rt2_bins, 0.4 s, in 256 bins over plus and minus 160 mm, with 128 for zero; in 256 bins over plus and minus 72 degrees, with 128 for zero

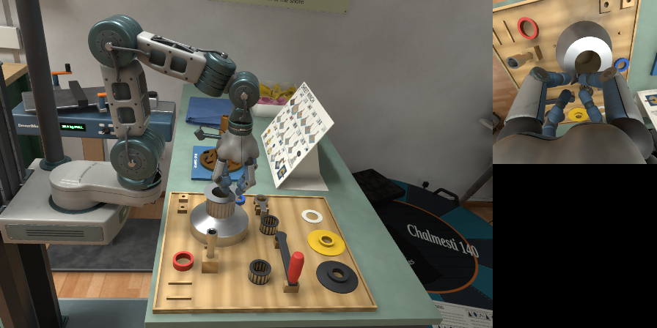R 465 -51 1018, -1 0 -100, 81 58 0, 27, tips 0 -23 156, 23 0 156, 0 23 156, -23 0 156. Base. Camera 374 -851 1550, 13 86 -50, 99 -9 10

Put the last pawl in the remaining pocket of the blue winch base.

0 128 128 125 128 128 127 217 128 127 129 129 128 129 128 129 129 128 128 129 128 128 128
